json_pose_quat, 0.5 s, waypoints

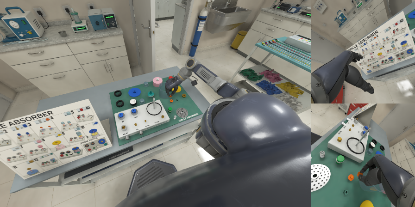R 455 -366 81, 0 0 -100, 31 95 0, 0, tips 15 36 124, 16 55 126, 7 44 65, -10 41 57, -21 40 52. L 319 369 310, 0 0 -100, -100 0 0, 96, tips 15 12 123, 21 -106 124, 4 -106 125, -13 -107 122, -28 -104 102. Base. Head -30 54. Camera 95 -37 630, 51 -30 -81, -50 -86 0
{"right": {"position": [0.455, -0.366, 0.081], "rotation": [0.000, -0.155, -0.988, -0.001], "gripper": 0.000, "thumb": [0.015, 0.036, 0.124], "index": [0.016, 0.055, 0.126], "middle": [0.007, 0.044, 0.065], "ring": [-0.010, 0.041, 0.057], "little": [-0.021, 0.040, 0.052]}, "left": {"position": [0.319, 0.369, 0.310], "rotation": [0.002, 0.707, -0.707, 0.000], "gripper": 0.096, "thumb": [0.015, 0.012, 0.123], "index": [0.021, -0.106, 0.124], "middle": [0.004, -0.106, 0.125], "ring": [-0.013, -0.107, 0.122], "little": [-0.028, -0.104, 0.102]}, "base": [0.000, 0.000, 0.000], "head": [-0.528, 0.941]}

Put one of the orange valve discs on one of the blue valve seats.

{"right": {"position": [0.499, -0.230, 0.101], "rotation": [-0.001, -0.153, -0.988, 0.000], "thumb": [0.016, 0.048, 0.120], "index": [0.018, 0.044, 0.120], "middle": [0.007, 0.045, 0.063], "ring": [-0.010, 0.043, 0.056], "little": [-0.021, 0.042, 0.051]}, "left": {"position": [0.319, 0.370, 0.309]}}
